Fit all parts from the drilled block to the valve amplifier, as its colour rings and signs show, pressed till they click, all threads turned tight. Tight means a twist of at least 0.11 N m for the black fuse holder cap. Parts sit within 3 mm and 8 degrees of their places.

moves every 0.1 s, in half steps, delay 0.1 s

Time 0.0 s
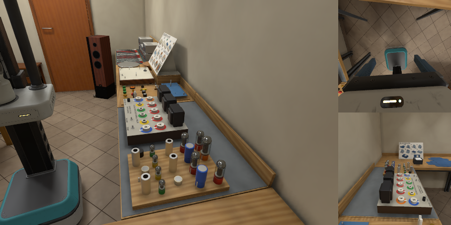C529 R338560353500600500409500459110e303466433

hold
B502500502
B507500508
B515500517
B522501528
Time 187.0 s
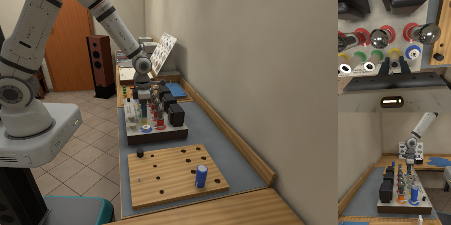C529 R474609438500600500525500403028e417478418

hold
R499498502499500502512
hold
hold
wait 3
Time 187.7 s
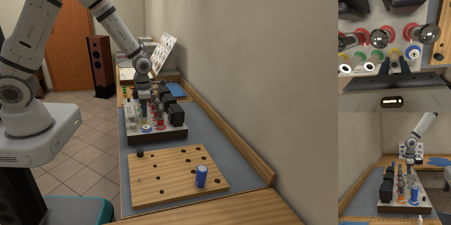C529 R474609438500600500525500403030e417478418

R500498500
hold
hold
hold
R500476500
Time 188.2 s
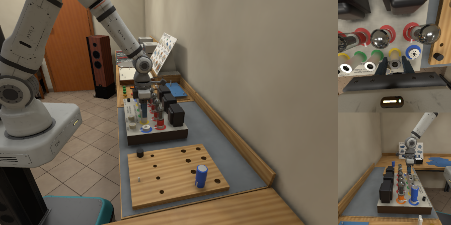C529 R474608438500600500525500403040e417478418

R501450498
R503424492
R512414482
R532424456500496500500
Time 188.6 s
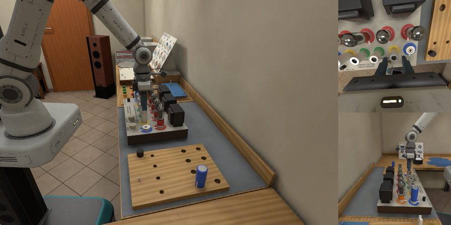C529 R474596437500600500525500403040e411474416

R547448431500492500500
R559474414500488500500
R565492409500484500507
R566500407500480500500
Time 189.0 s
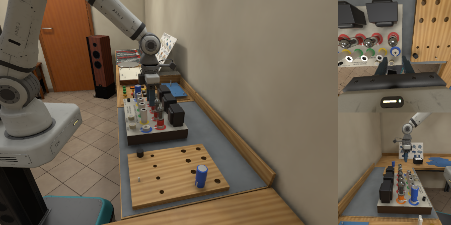C529 R485587422500600500532500405040e409472409

R566500407500480500500
R564500406498480499500
R563500407498480499500
R566500407498480499500
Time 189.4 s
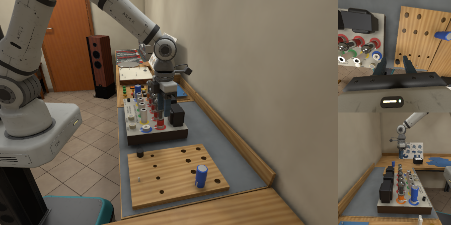C529 R499587402500600500545500411047e419477402

R566502407500482500500
R564504406500482500500
R563508407498480499500
R565514409498480499500
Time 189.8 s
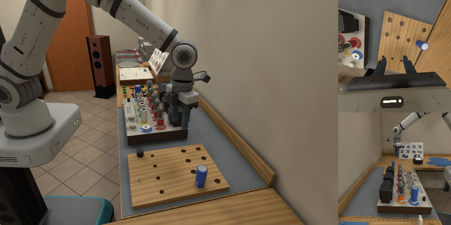C529 R513587382499600501558501418047e429484394

R562524412498482499500
R558540418
R550552427498496499500
R535558449
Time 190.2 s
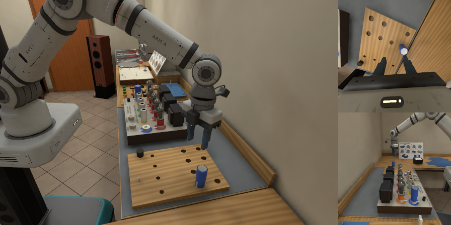C529 R525594364500600500566500425047e441496385

R520558470
R509544487
R502528497
R500512500
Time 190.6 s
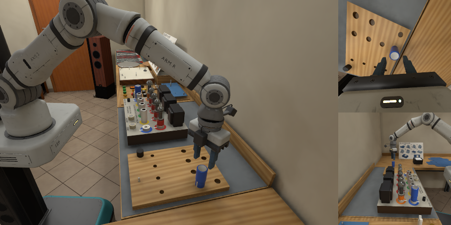C529 R530605358500600500566500425047e448505380

hold
hold
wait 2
R498514499
R497530498
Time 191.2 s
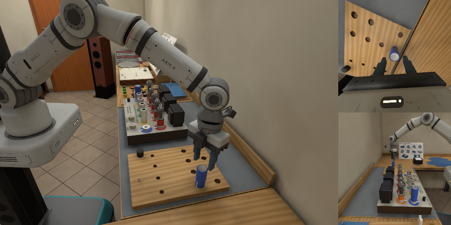C529 R529606358500600499566500425047e448506380

R497542498
R498544499
R500540500
R499532502
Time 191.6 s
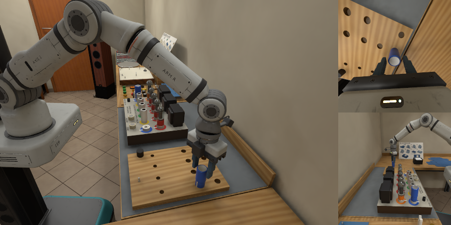C529 R529615358500600500566500425047e450509379

hold
hold
R500500500
R500500500502500501460
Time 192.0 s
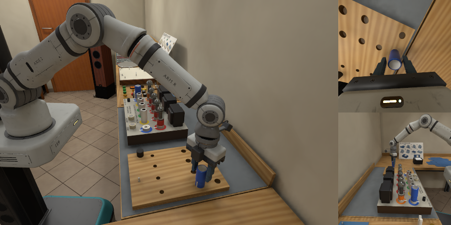C529 R529618358500600499566500425047e451511379

R500500500502500501460
R500500500500500500460
R500500500500500500460
R500500500500500500465
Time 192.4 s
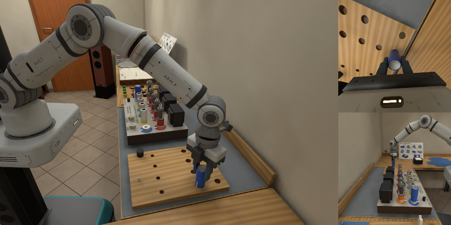C529 R529618358500600500566500425034e451511379

hold
hold
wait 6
R500478500
R500452500
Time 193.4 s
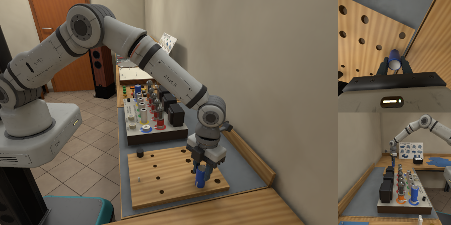C529 R529618358499600500566500425034e452511379

R498426503
R492416509
R475418529500502500500
R458428551500504500500
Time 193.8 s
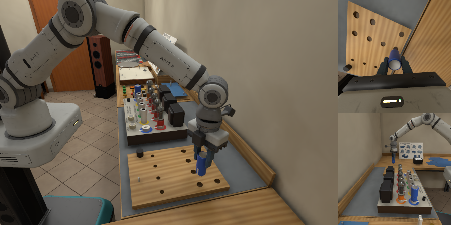C529 R528602359500600500566500425034e447505380

R446446569500510500500
R440464578500516500500
R436478580500520500500
R434484583502520501500
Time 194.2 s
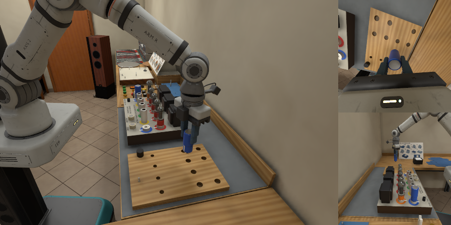C529 R516592374500600500559499419034e436491388

R434490583502520501500
R434494583502522501500
R434498583500522500500
R434498583500520500500
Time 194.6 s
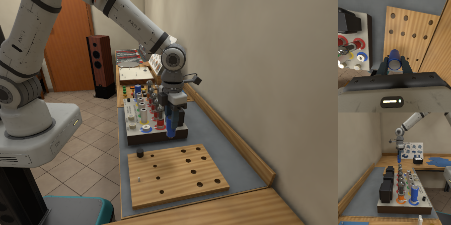C529 R502590392500600500545500411034e425481396

R435500581502520501500
R435500581502520501500
R436502580501518503500
R439502575499514502500
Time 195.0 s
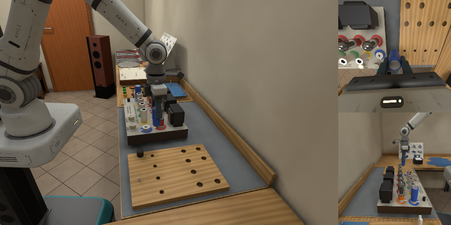C529 R488590409500600500532500405034e415475403

R450504563
R462506549
R477510530
R490512515
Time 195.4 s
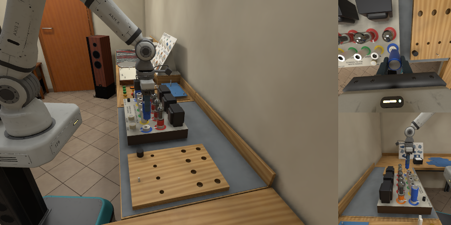C529 R478592422500600499527499404034e409472408

R498508503
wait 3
R500500500
hold
hold
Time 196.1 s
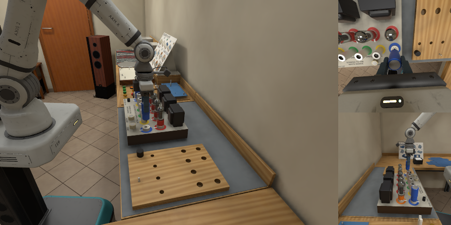C529 R478593423500600500527500404034e409472409

R500508500
R501518498501500498500
R501530498
R501536498
R502530501
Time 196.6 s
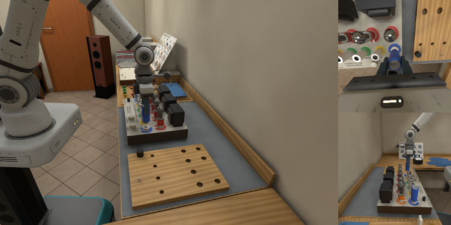C529 R478597422500600500527500404034e411473409

R500522500
R500516500
R500520500
R500522500
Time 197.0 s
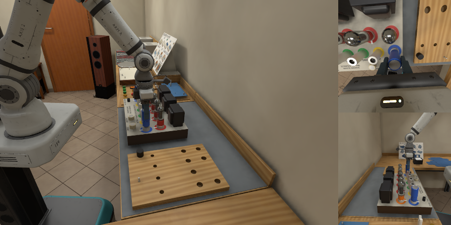C529 R478602422500600500527500404034e415475410

R500526500
R500530500
R500536500
hold
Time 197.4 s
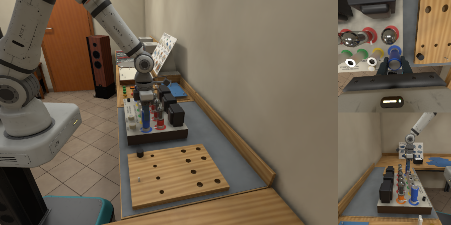C529 R478604422501600500527500404034e416476410

hold
R502512501
R502500501
R500496500
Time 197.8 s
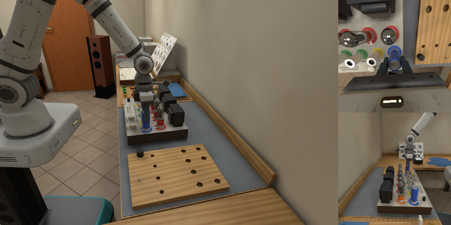C529 R478604422501600500527500404034e416476410

hold
hold
R500498500
hold
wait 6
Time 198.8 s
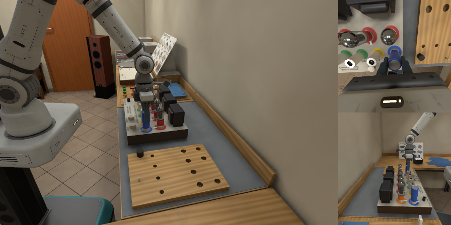C529 R478604422500600500527500404034e416476410

R500500500500500500512
hold
hold
hold
hold
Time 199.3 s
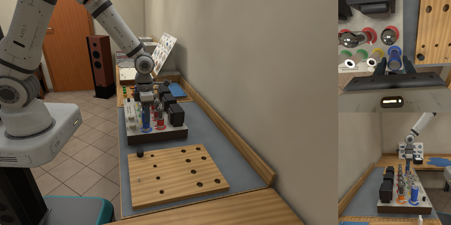C529 R478604422500600500527500404046e416476410

hold
R500476500
R500452500
R499428497
R501422488
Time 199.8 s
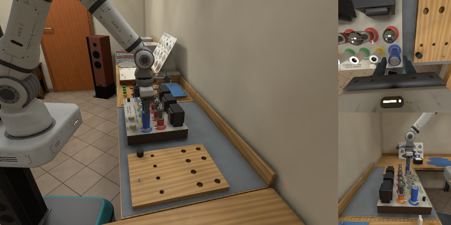C529 R478597422500600500527500404046e413474409

R500438457
R500466422
R500486401499502502500
R500496396499502502472
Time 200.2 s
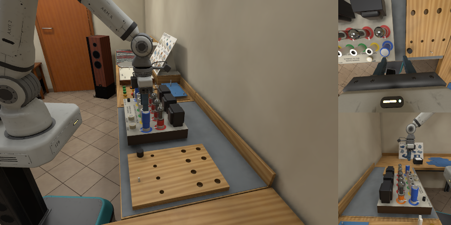C529 R478586411501600500527500404046e404470405

R500500396
R500502396500502500500
R500504396
R500510396
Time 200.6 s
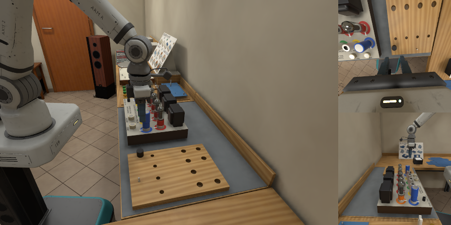C529 R478586389500600501526501403026e404470398

R500526401
R500544408
R500566425
R502580441
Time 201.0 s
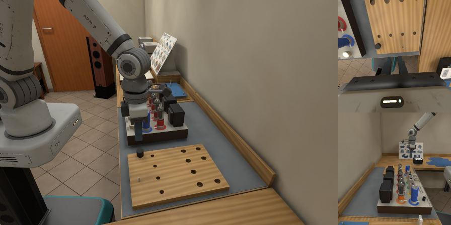C529 R478593368500600501526501403018e409473389

R503590461
R502590475
R499578487498502499500
R499562494
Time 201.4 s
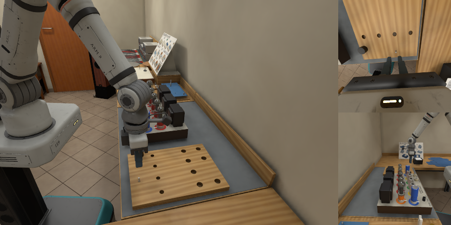C529 R479612360500600500526500403018e421480382

R498542499
R500526500500500500500
hold
R500502500
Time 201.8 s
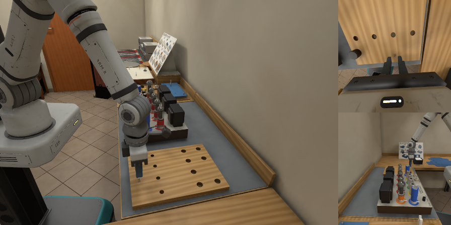C529 R479620360500600500525500403018e427485379

hold
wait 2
R497514498
R495528497
R497532498
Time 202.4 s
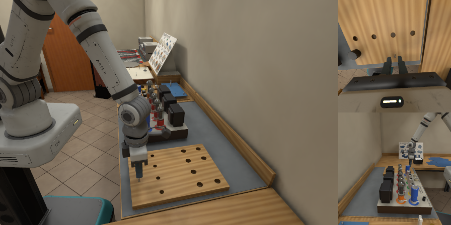C529 R478621360500600500525500403018e428486379

R500526500
R500516500
hold
hold
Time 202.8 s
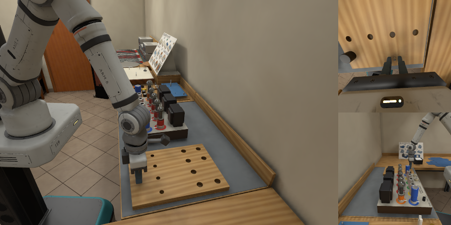C529 R478627359500600500525500403018e431489377

R499498502500500500496
hold
hold
R500500500500500500496
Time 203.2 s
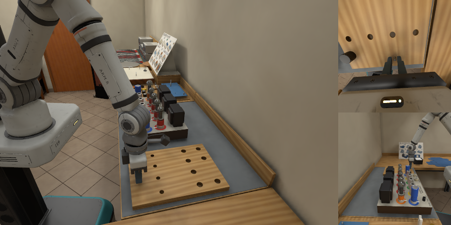C529 R478627360500600500525500403014e431489377

hold
R500500500500500500497
hold
R500498500500500500497
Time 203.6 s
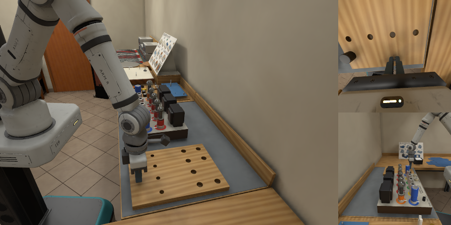C529 R478627360500600500525500403006e431489377

hold
hold
R498500499500500500506
hold
